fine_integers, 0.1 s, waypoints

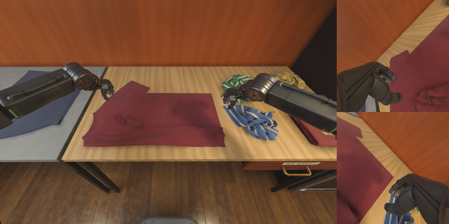R 578 -270 922, 0 0 -100, 99 11 0, 24, tips 12 21 104, 18 58 105, 3 58 105, -11 58 102, -23 60 92. L 625 279 932, 0 -1 -100, -100 10 0, 31, tips 12 -18 105, 18 -61 105, 3 -61 105, -10 -62 102, -24 -63 92. Base. Head 0 49. Camera 129 0 1381, 66 0 -75, 0 -100 0
57757,-27017,92177,20976,23339,26,2370,1217,2140,10438,1781,5768,10550,320,5772,10532,-1062,5827,10205,-2315,5951,9172,62477,27897,93192,21065,-23272,98,3091,1214,-1775,10455,1808,-6113,10505,343,-6138,10537,-1044,-6166,10237,-2355,-6336,9195,0,0,0,6,8496

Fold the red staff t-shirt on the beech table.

57812,-26917,92197,20987,23357,-39,2363,1233,2188,10438,1778,5706,10548,323,5779,10529,-1059,5766,10201,-2309,5904,9173,62588,27899,93129,20953,-23271,14,3101,1226,-1751,10457,1804,-6026,10502,346,-6146,10534,-1041,-6173,10234,-2353,-6353,9195,6352,86,15,6,8548
